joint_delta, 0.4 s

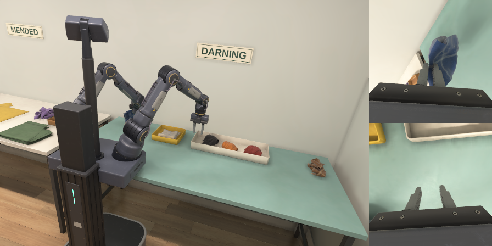R joints 12 20 -27 92 -8 58 -33, 395 -479 211, 0 0 -100, 0 -100 0, 41. L joints -42 54 -18 92 -73 53 32, 585 90 197, 59 51 -63, -47 -41 -78, 10. Torso joints 559. Base. Camera -972 -731 861, 89 23 -40, 28 -96 8

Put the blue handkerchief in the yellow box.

R510498500497501499484500 L451519514506434470511499 B500500500
